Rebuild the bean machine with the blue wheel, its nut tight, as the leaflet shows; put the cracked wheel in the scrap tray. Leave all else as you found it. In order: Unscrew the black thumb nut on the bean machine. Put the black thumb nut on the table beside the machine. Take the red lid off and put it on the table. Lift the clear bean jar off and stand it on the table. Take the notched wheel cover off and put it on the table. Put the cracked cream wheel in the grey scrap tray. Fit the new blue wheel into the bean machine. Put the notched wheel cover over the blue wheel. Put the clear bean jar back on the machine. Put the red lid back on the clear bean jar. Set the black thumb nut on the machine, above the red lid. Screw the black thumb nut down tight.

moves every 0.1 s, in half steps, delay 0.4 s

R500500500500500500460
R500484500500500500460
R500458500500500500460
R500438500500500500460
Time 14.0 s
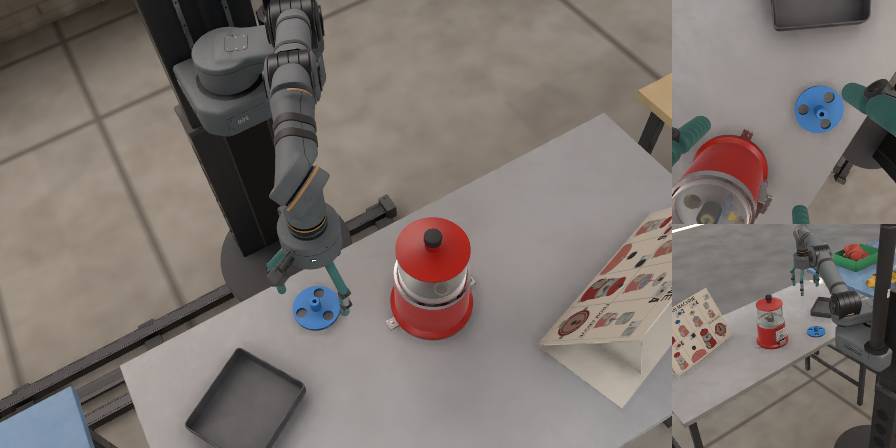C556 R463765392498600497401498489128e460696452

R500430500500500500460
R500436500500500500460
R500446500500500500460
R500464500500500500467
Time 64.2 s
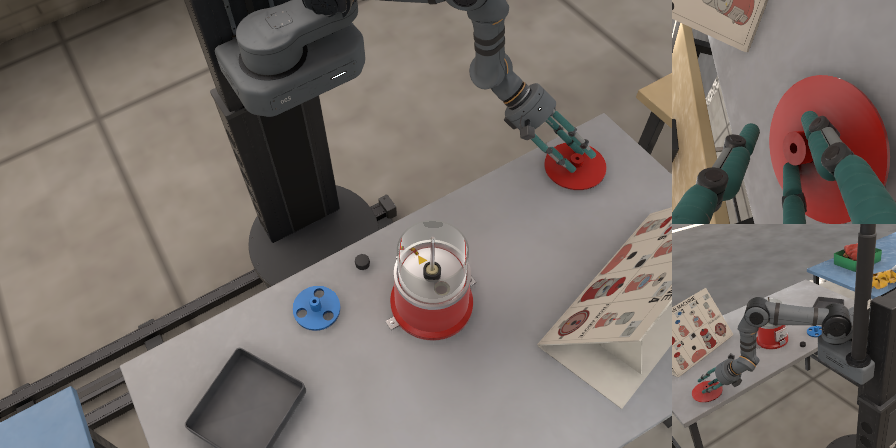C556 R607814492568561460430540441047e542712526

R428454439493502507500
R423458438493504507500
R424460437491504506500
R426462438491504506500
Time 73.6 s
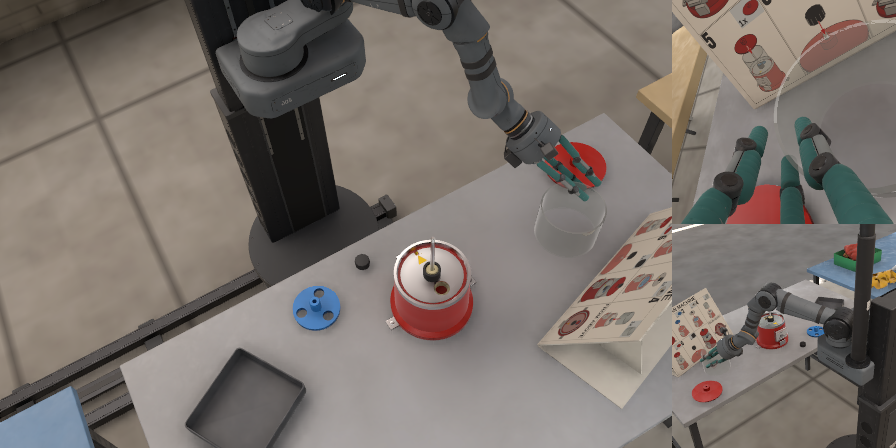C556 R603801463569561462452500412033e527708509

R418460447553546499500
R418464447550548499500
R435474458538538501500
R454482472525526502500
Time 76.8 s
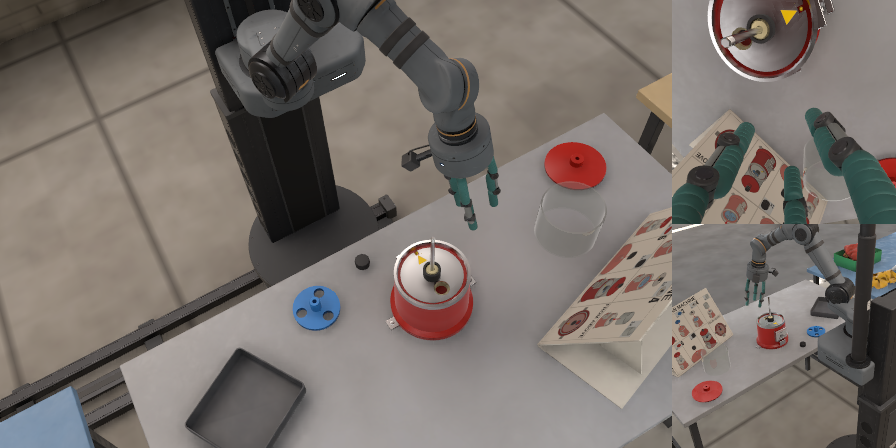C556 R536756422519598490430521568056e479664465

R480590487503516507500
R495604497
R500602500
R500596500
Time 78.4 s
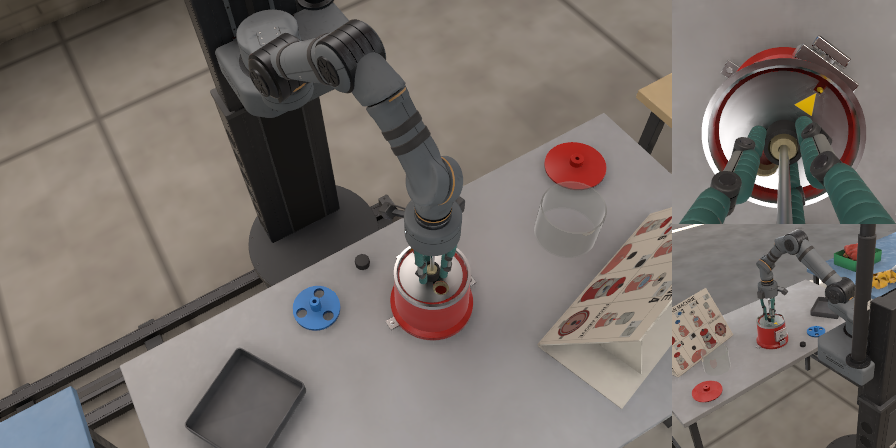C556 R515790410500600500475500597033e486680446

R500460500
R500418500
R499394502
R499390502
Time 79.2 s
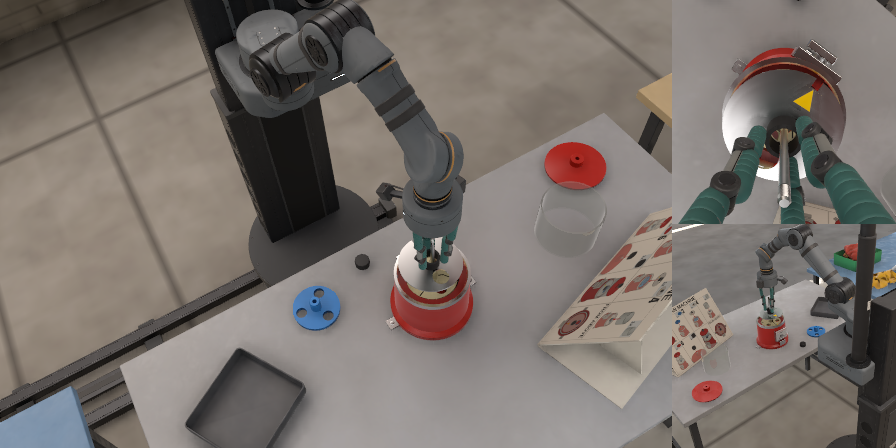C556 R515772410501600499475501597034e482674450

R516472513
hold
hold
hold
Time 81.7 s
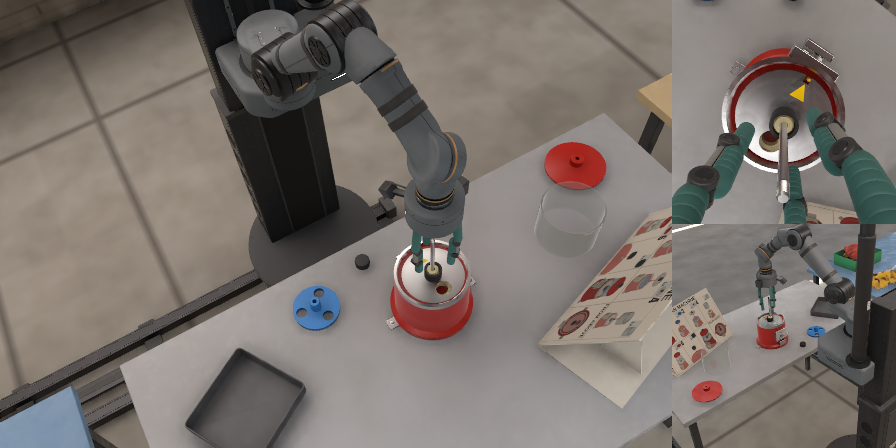C556 R515778410500600500480500598056e483674450

hold
hold
R500500500498500499463
hold
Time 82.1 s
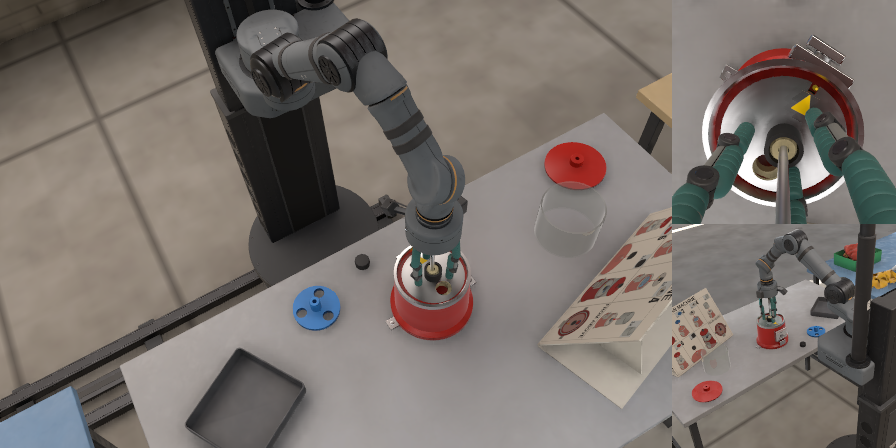C556 R515790410499600500481500598056e486680446

hold
hold
hold
hold
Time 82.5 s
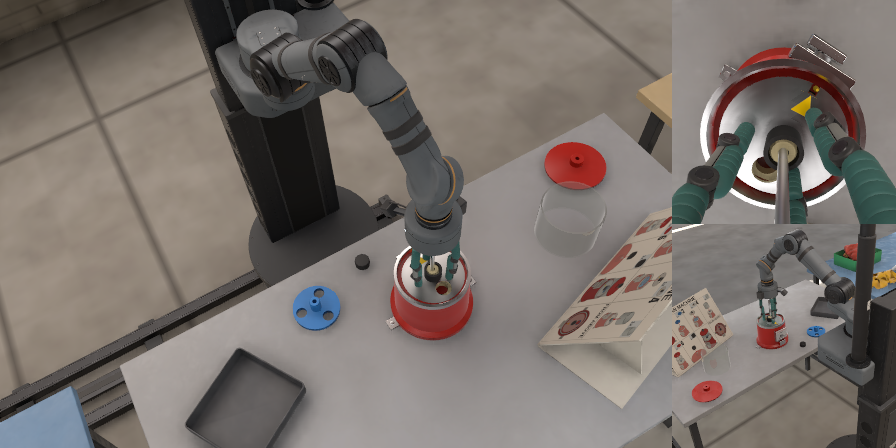C556 R515791410500600499481500598054e486680446

hold
hold
hold
hold
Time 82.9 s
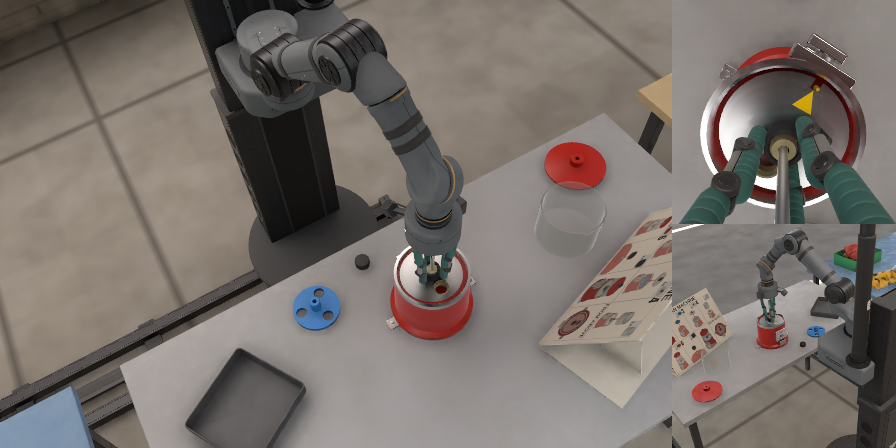C556 R515791410500600499481501598033e486680446

R500458500
R500416500
R500394500
R500390500
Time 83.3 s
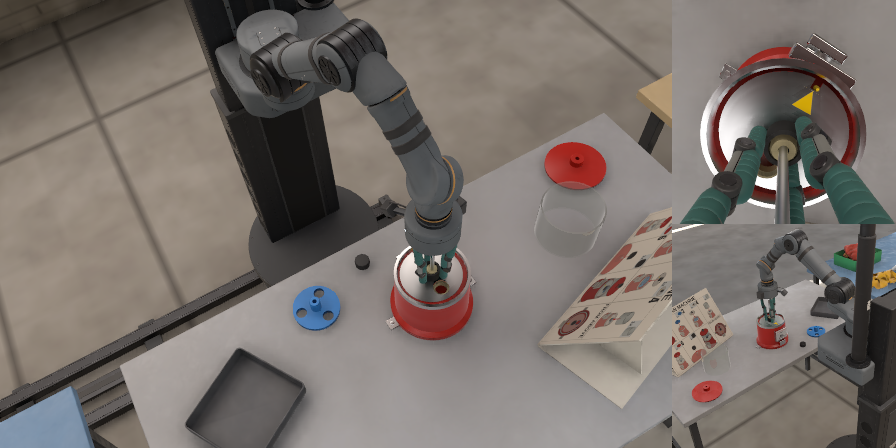C556 R515791410500600499481501598032e486680446

R501390498
R503392502
R516400515
R533418531502500501500
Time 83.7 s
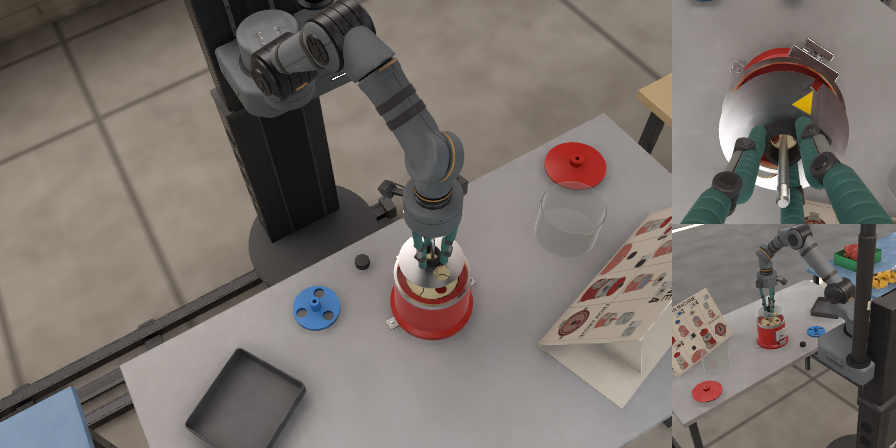C556 R515772410500600499481501598032e483674451

R554464549
R571512563
R572548566
R563568560
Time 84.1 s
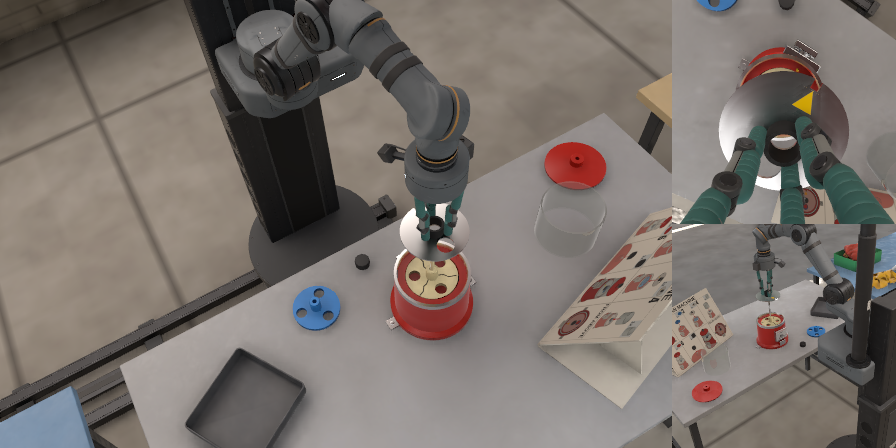C556 R517750412500600499481501598032e480667457

R552582548
R543590540
R540594538
R540596538
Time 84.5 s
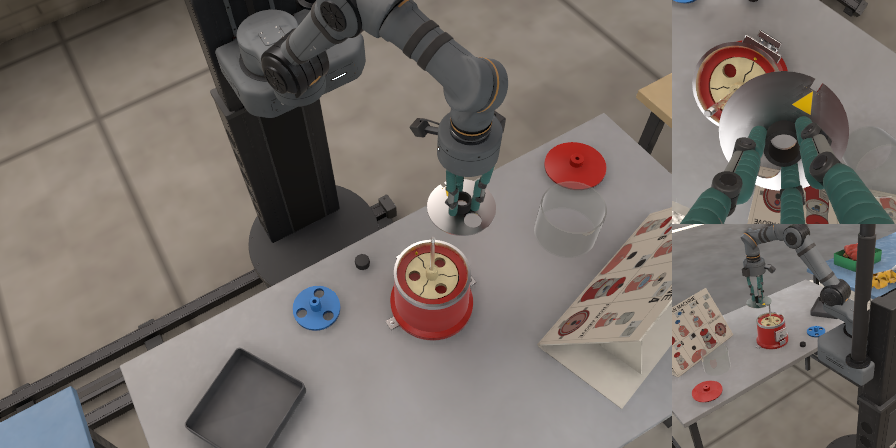C556 R532754425499600500481500598032e488667463

R538596537
R536598533
R532602528
R524604522
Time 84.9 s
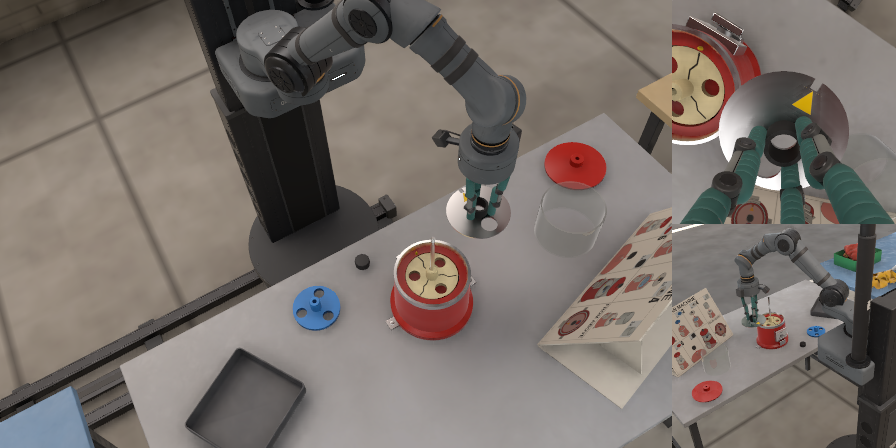C556 R541774434499600500481500598032e498672464

R516600515
R511592509
R505572503
R502550501
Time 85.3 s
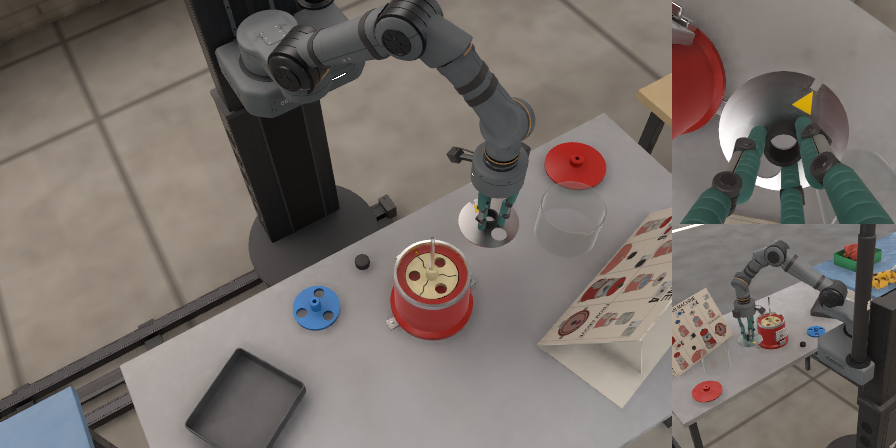C556 R549797441499600500481499598032e510683464

R501526498
hold
hold
hold
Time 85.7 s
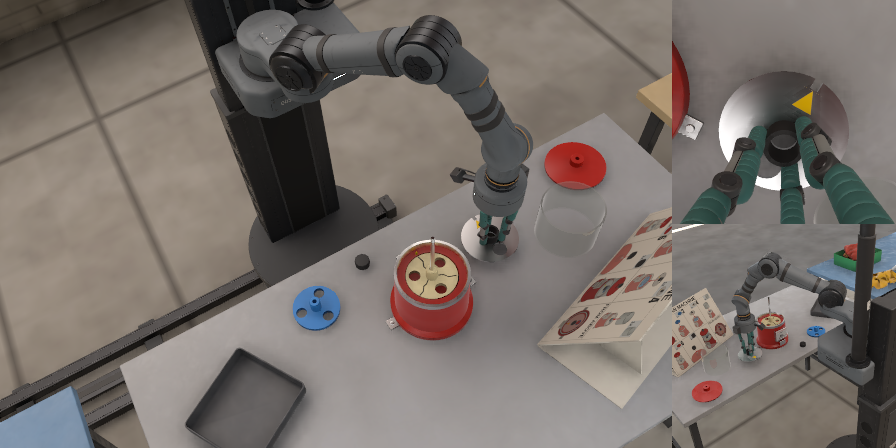C556 R551815443500600500481500598032e517696463

R499510502
R499518502
R500518500
R501512498
R500506500
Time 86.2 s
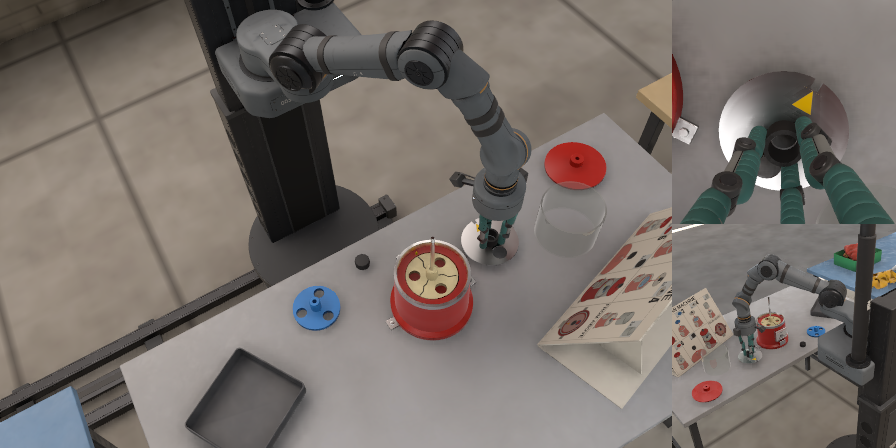C556 R551817443500600500481500598032e518698462

R500504500500500500512
hold
hold
hold
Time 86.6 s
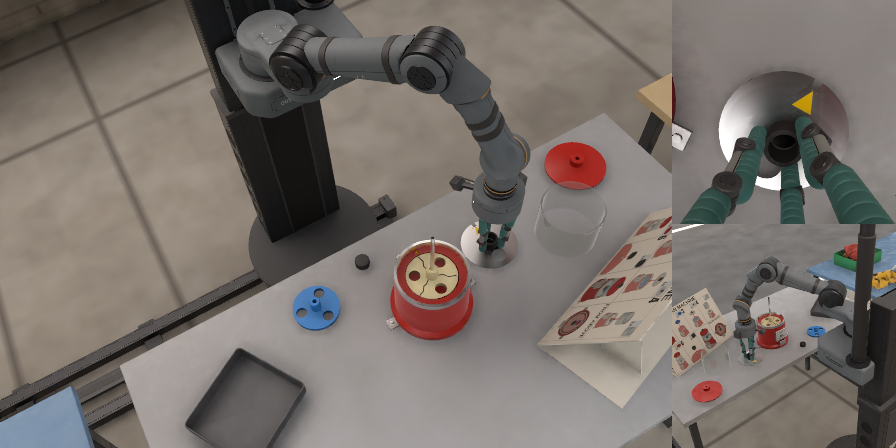C556 R551821443500600500481500598032e519701461

hold
hold
R497462498500500500504
R494422494
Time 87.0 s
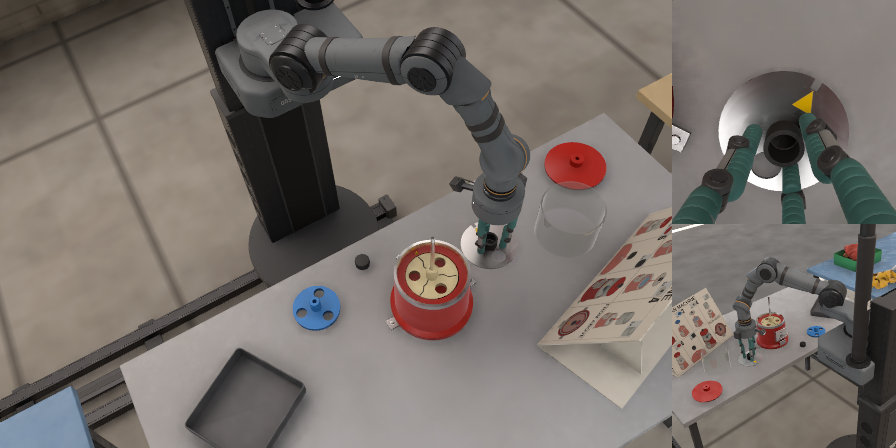C556 R551821443500600500481500598044e519701461

R483406486
R474406478
R467406469
R464408467
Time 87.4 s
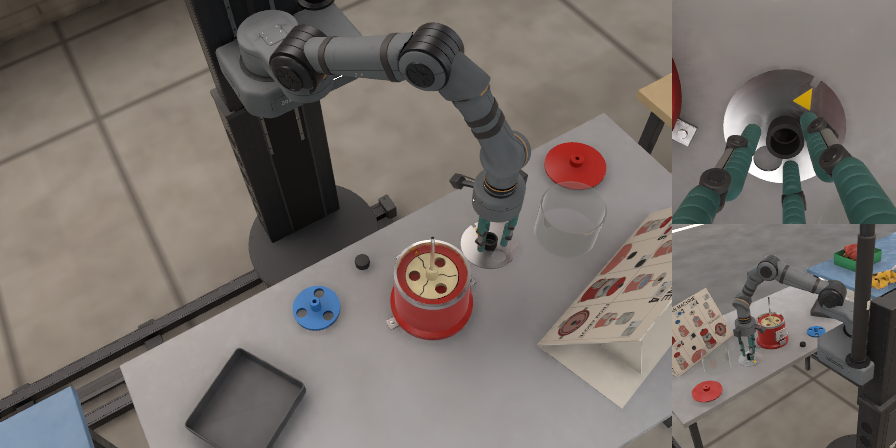C556 R551816443500600500481500598046e518699462

R462408466
R462408466
R462408463
R462408463
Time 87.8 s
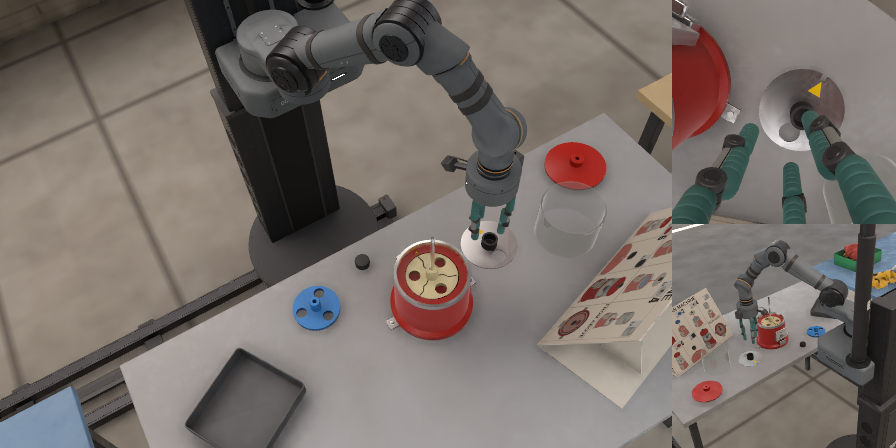C556 R546797438501600500481500598048e509684462

R463408464
R461410465
R453420458
R447436449
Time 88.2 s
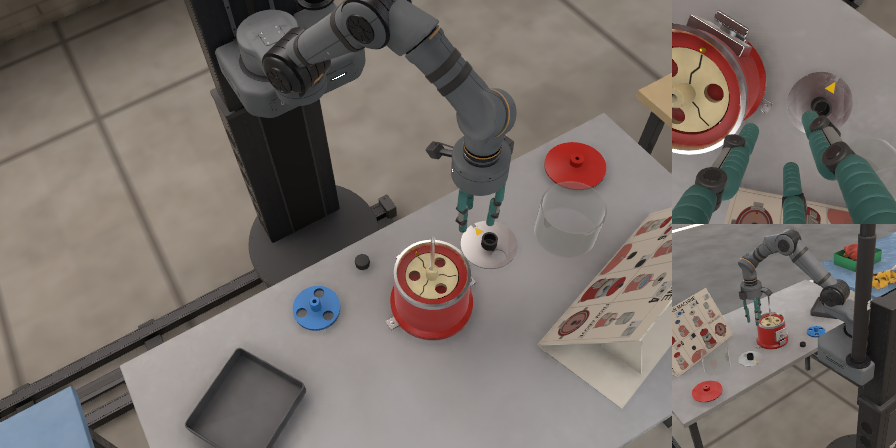C556 R537774430501600500481500598048e497673462

R437468440
R433506438
R451552454500502500500
R475586476
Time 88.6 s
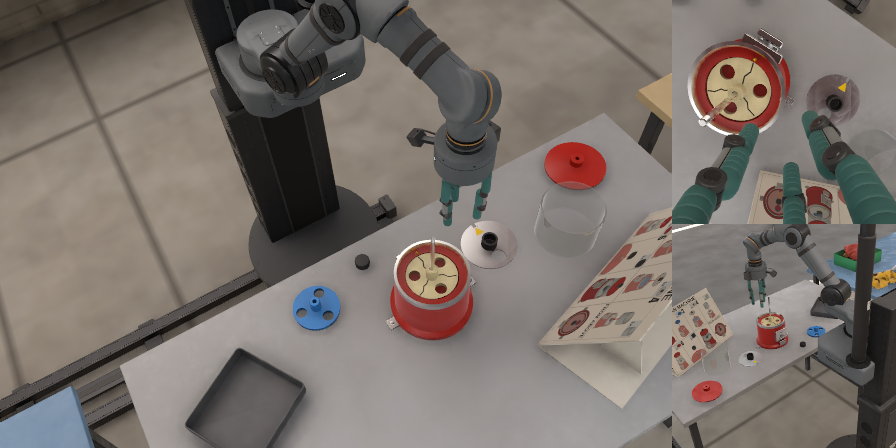C556 R528756421500600500481500598048e488668462

R493600493
R498602499
R500596500
R500586500
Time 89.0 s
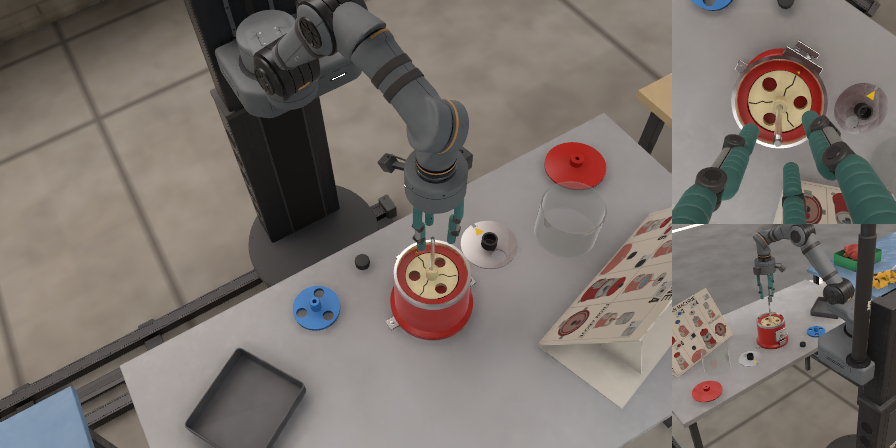C556 R516761410500600500482500598048e481669455

R502568501
R500548500
R500524500
hold
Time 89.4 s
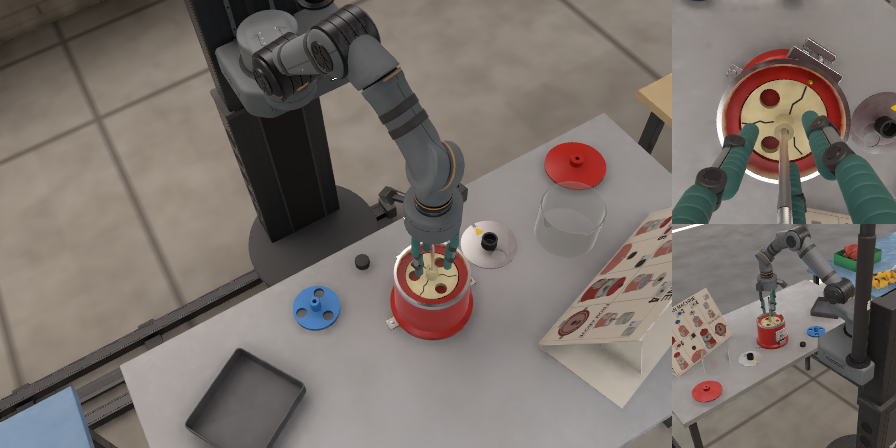C556 R515782410500600500482500598048e484676449

hold
R500498500500500500461
hold
hold
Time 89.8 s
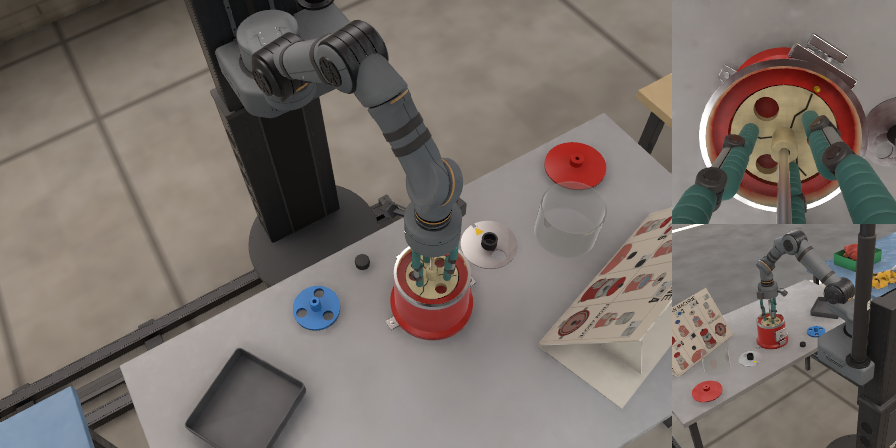C556 R515791410500600500482500598048e487681446

hold
hold
hold
hold
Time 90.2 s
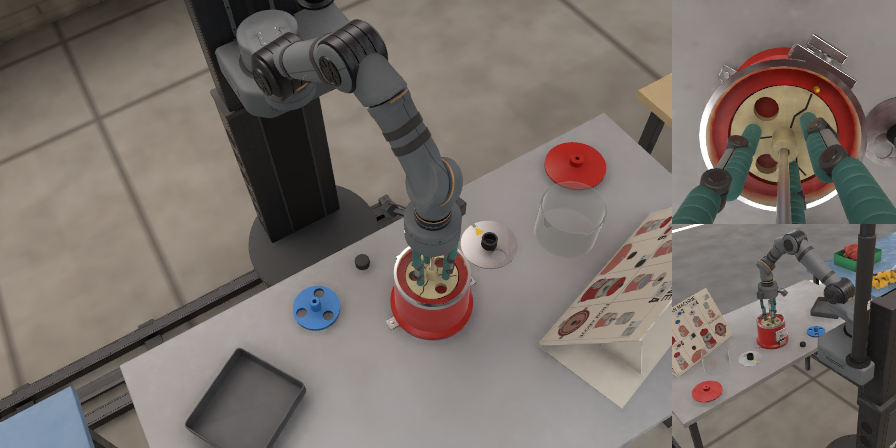C556 R515791410500600500482500598040e487680446

hold
hold
hold
R496460502
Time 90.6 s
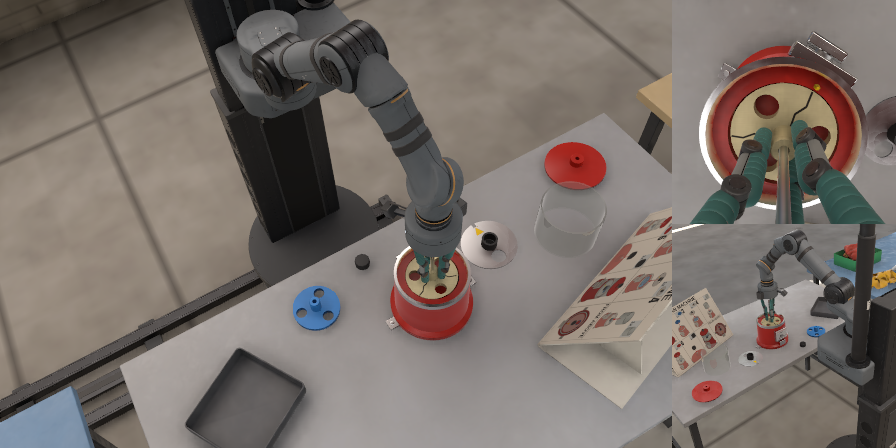C556 R516791410500600500482500598022e487680446

R496420502
R496398502
R498394503
R498392503
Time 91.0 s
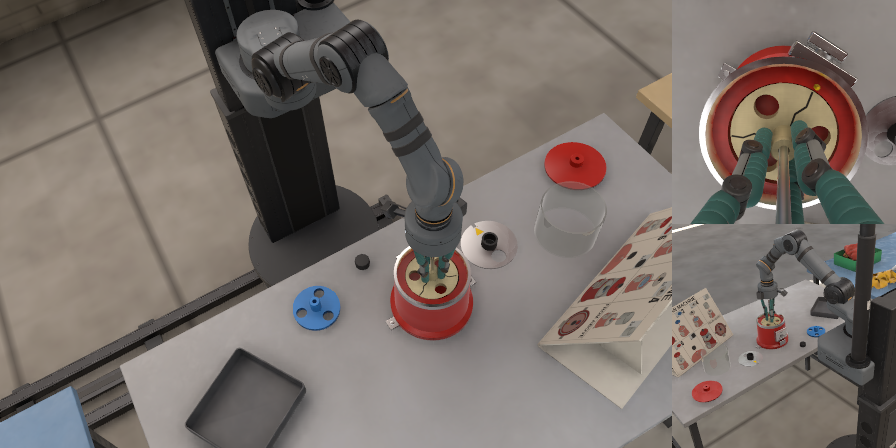C556 R516790410500600500482500598022e487680446

R497392501
R494392498
R484400495
R452440478
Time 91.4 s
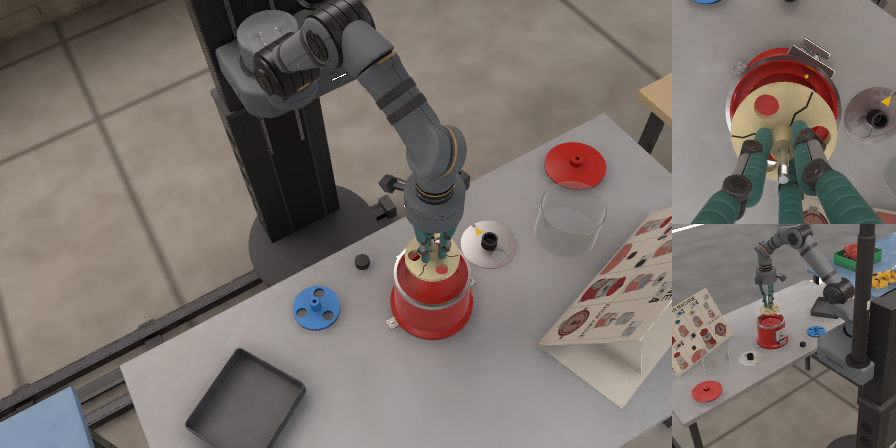C556 R516768410500600500482500598021e482672452

R421486463
R411522454
R411540454
R415548459
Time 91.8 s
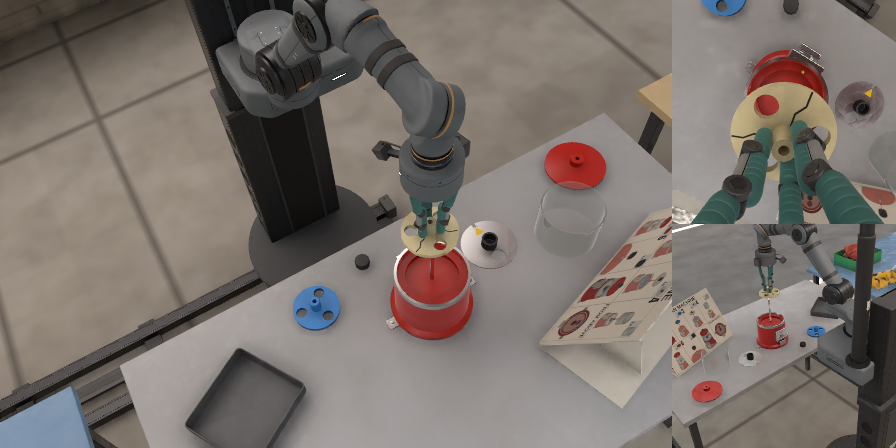C556 R513746409500600499482501598021e479667456

R418552461497500501500
R416554460
R416554460
R416554460
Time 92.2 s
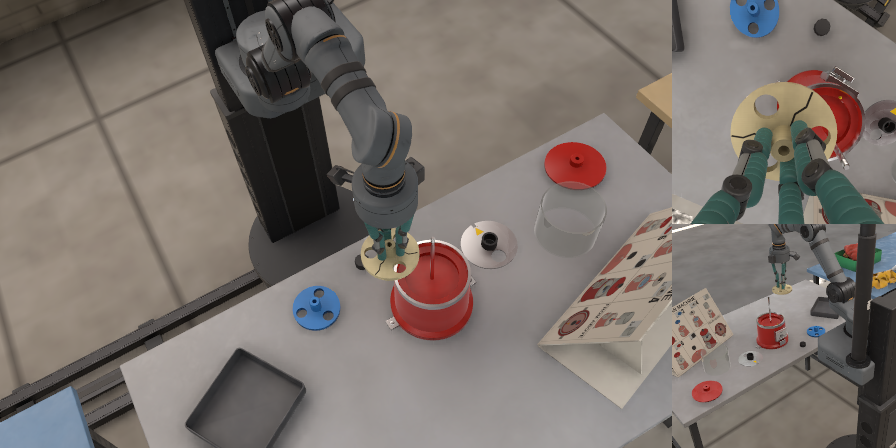C556 R493752399500600500482500598021e468667452

R418554461
R418554461
R419554459
R419554459
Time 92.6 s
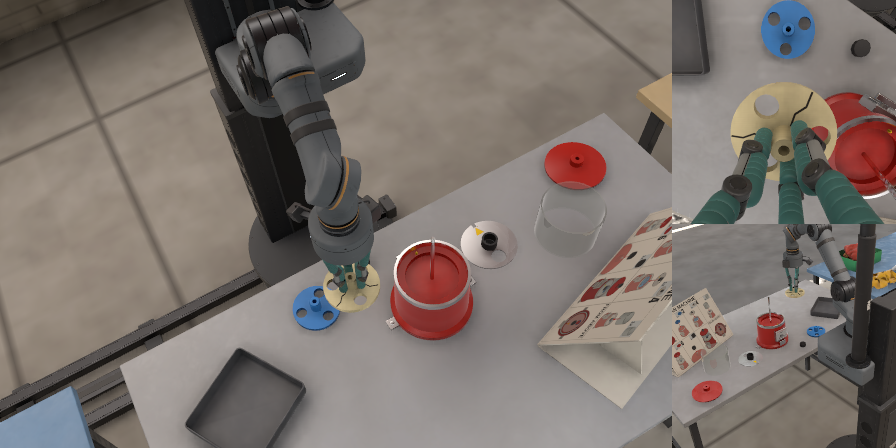C556 R475764391500600500482500598021e459669445

R418554461497500501500
R418554461
R417554458
R417554458
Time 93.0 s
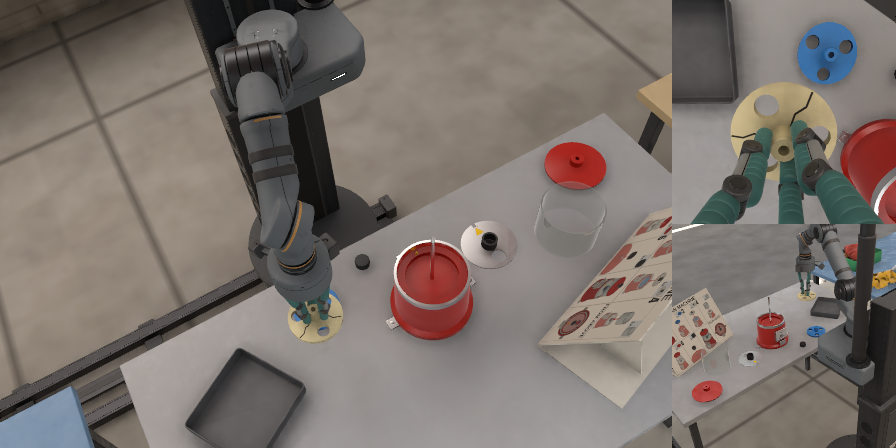C556 R459775383500600500482500598021e449676436

R419554459
R424550463
R431544467
R446534472
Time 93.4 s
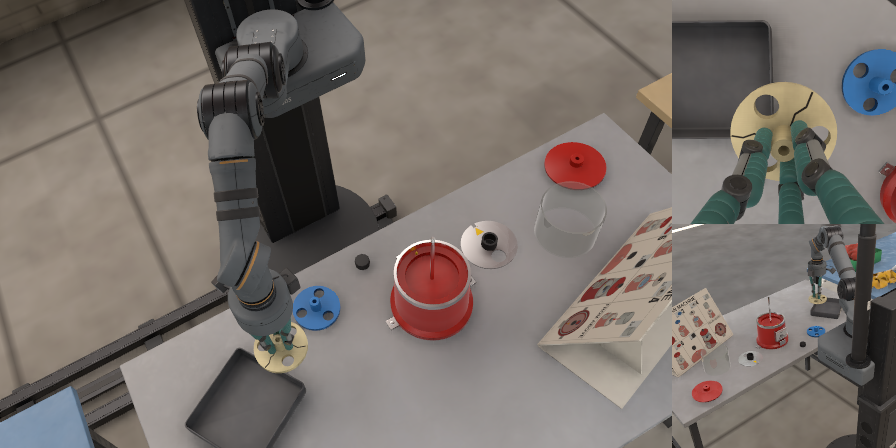C556 R438789373500600499482501598021e439686427

R463524481497500501500
R482512491
R495502497
hold
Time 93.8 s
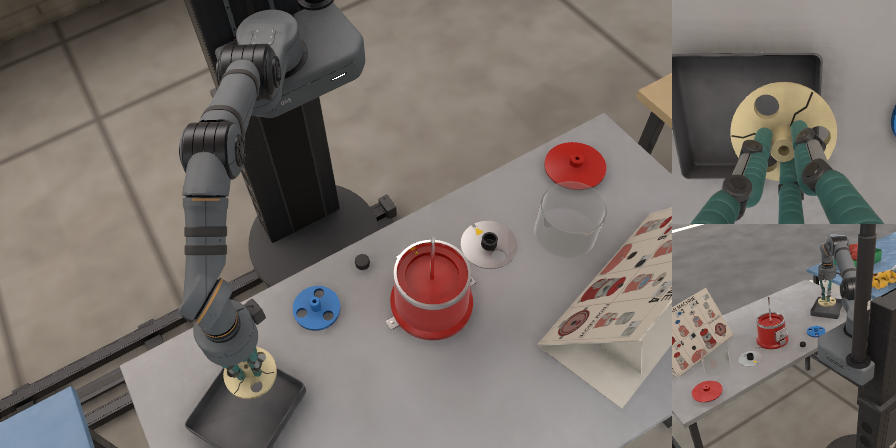C556 R422799366500600499482501598021e428700421

hold
R502524497
R503548495498500499500
R503558495
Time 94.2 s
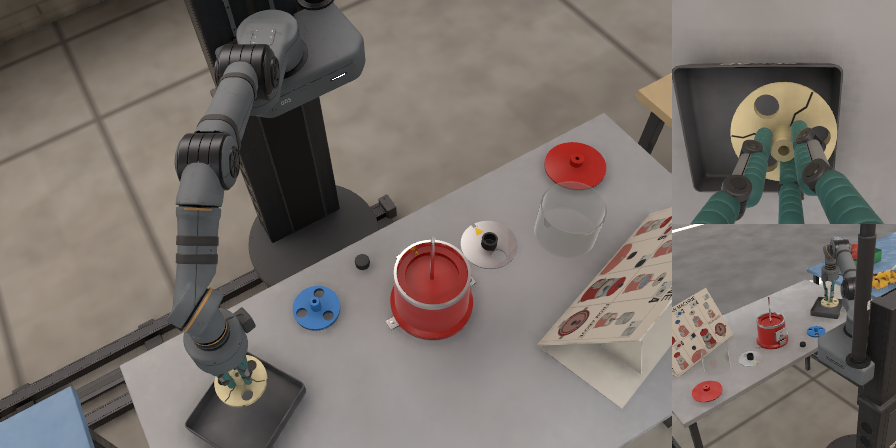C556 R418802364499600498482502598021e425706419

R502550497
R501538498
R500528500
R500518500
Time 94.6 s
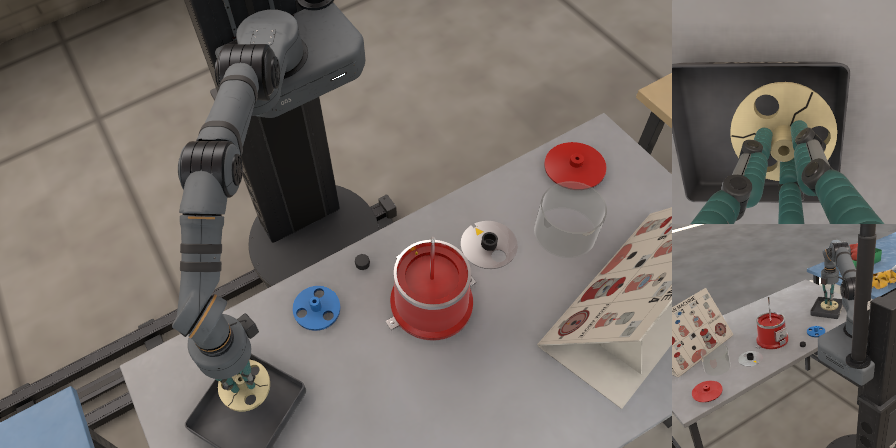C556 R419807363500600498482502598021e425709418

R500510500500500500513
R500504500
hold
hold
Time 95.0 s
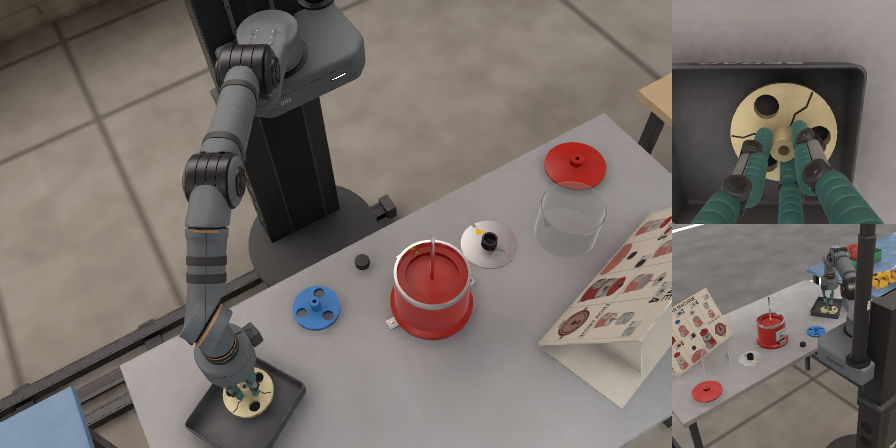C556 R419817363500600497482503598021e425716417

hold
hold
R504460505500500500513
R510426514
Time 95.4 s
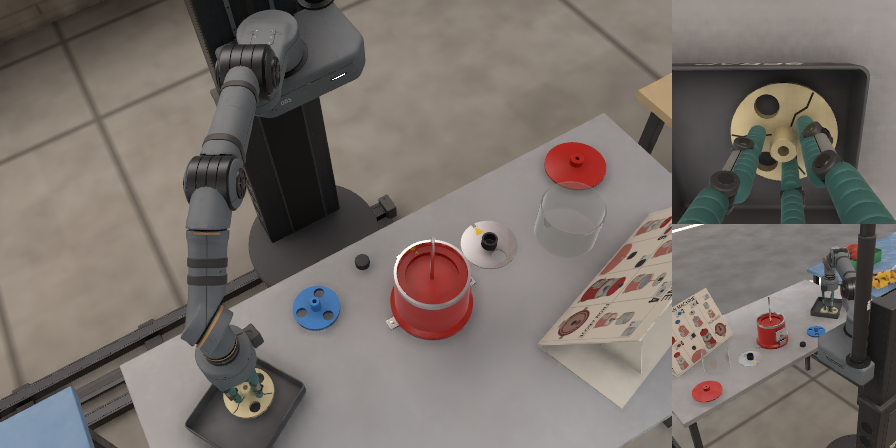C556 R419818363500600497482503598035e425717417

R529432543
R549458572
R560478587
R563490591504500500500
R562496592
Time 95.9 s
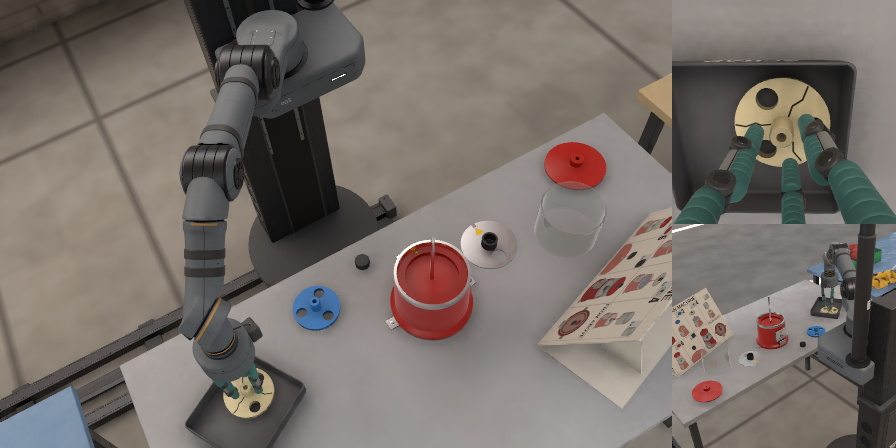C556 R420810364500600497482503598042e426709419

R563496591
R562496592504500500500
R562498592
R557502585506500499500
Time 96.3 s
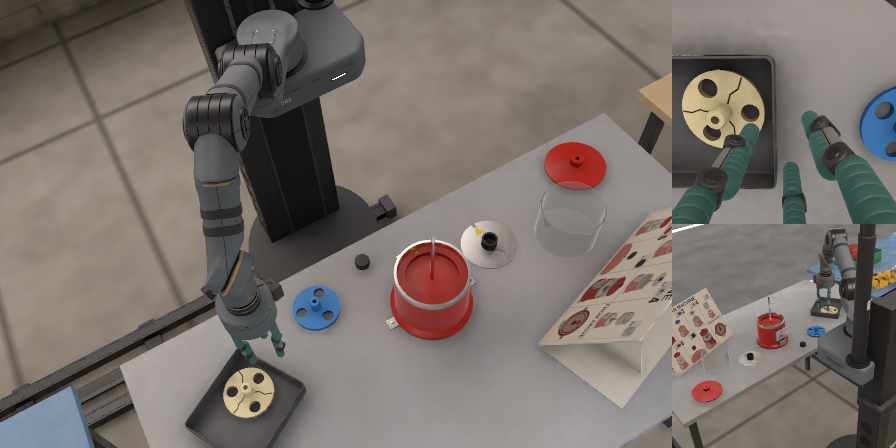C556 R430804379500600496482504598048e433689426

R550510573
R532524550
R516532527
R505522510
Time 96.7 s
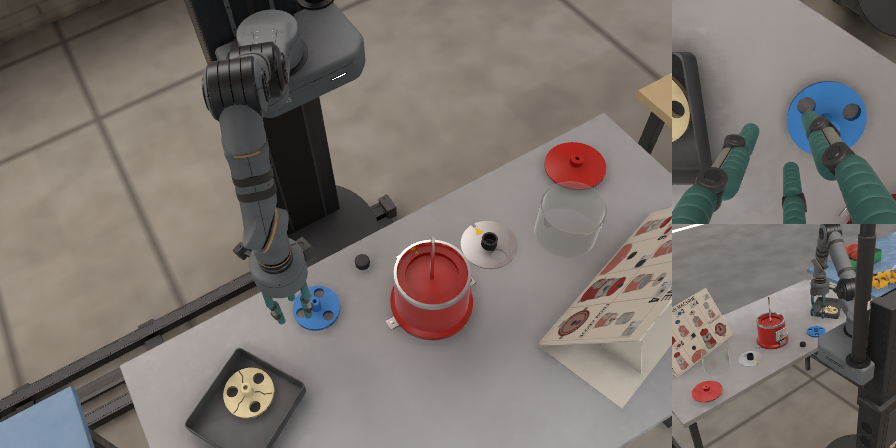C556 R444803399499600498482502598048e443678433

R502508501
hold
hold
R495524485
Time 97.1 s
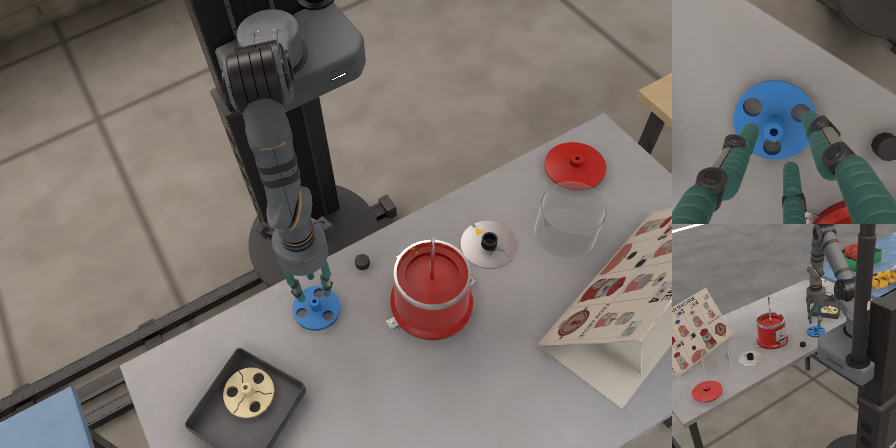C556 R454807413500600499482501598048e450678434

R494548472
R495550478
R498540492
R500522500
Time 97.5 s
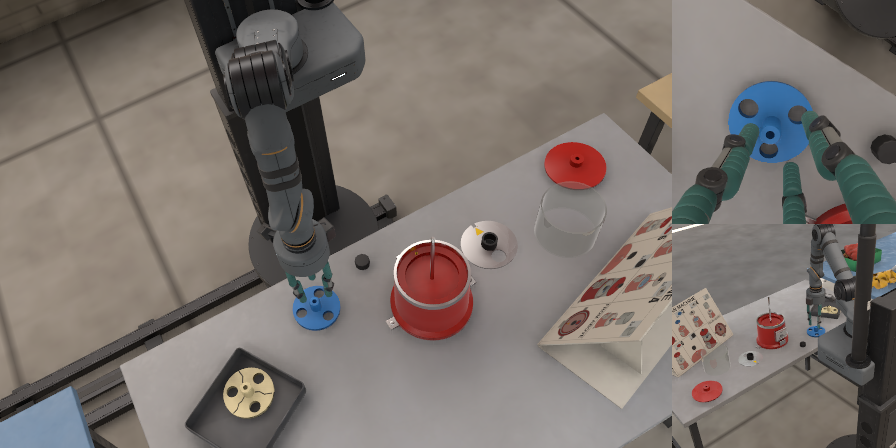C556 R454808413500600500482500598048e450679433

hold
hold
R500498500500500500462
hold
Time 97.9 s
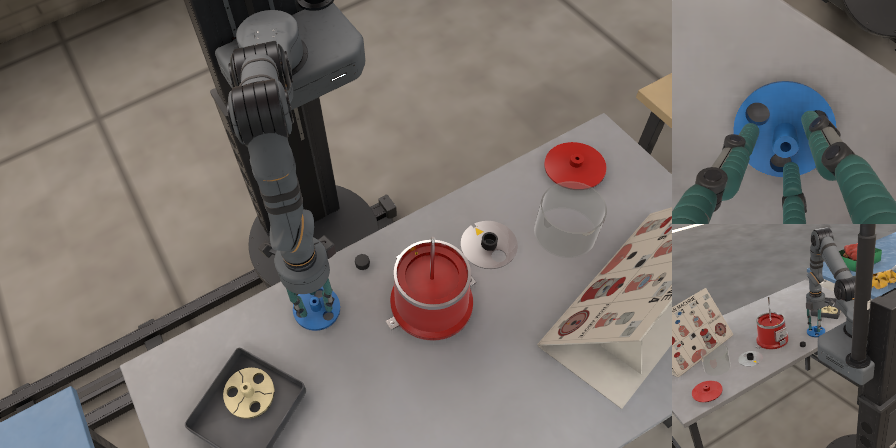C556 R453818409500600501482500598048e450688427

hold
hold
hold
hold
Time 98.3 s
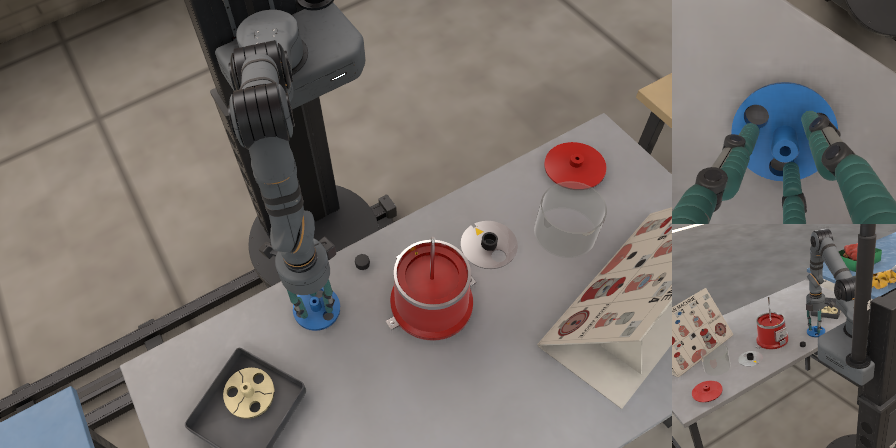C556 R453819409500600500482500598048e450689427

hold
hold
hold
hold
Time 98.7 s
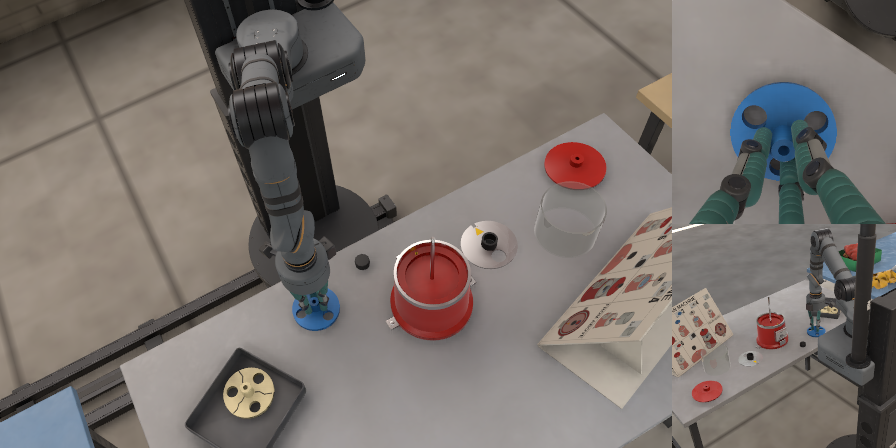C556 R453819409500600500482500598023e450689427

R507464500
R516426501500502500500
R534410503500506500500
R548412503502510501500
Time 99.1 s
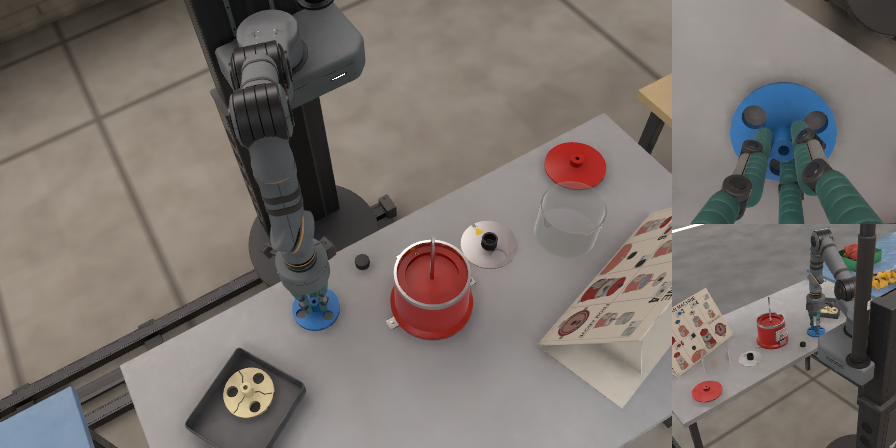C556 R453819409500600500482500598022e450689427

R557414501502510501500
R560414499500510500500
R559414500500512500500
R559414500502512501500
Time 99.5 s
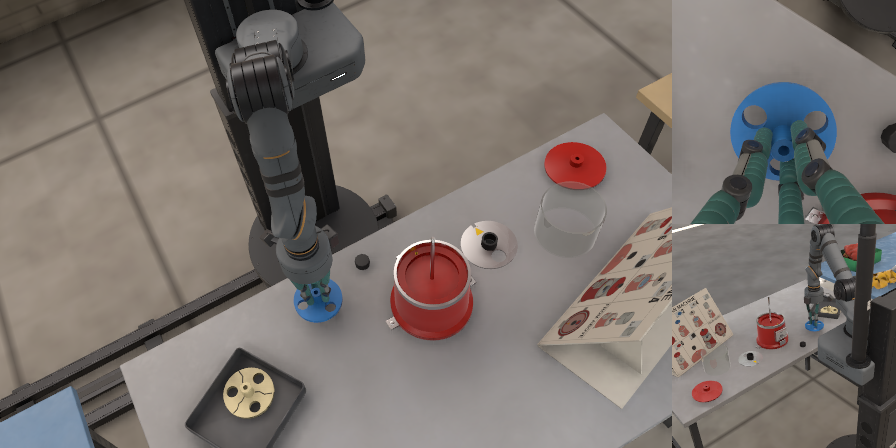C556 R457806409501600499484501599021e452679434

R559416500502512501500
R561416501500512500500
R561416501500512500500
R561414501500510500500
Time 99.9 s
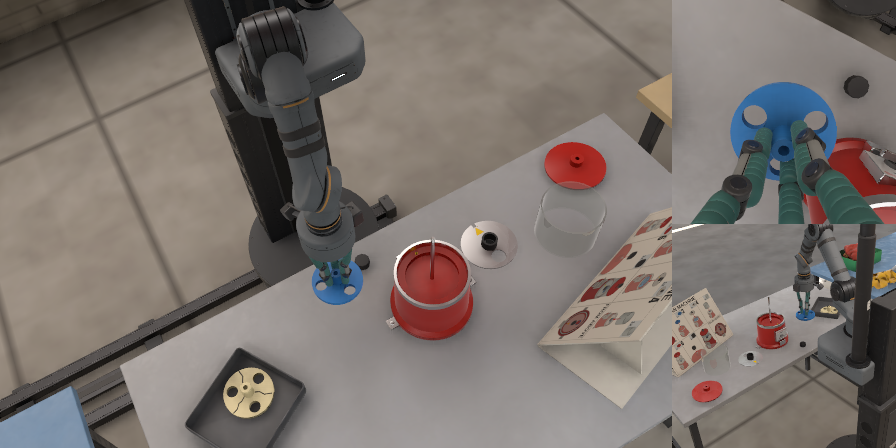C556 R470787409500600499492501600021e458668446

R562414500500510500500
R563418498500512500500
R574432500500514500500
R585450501500516500500
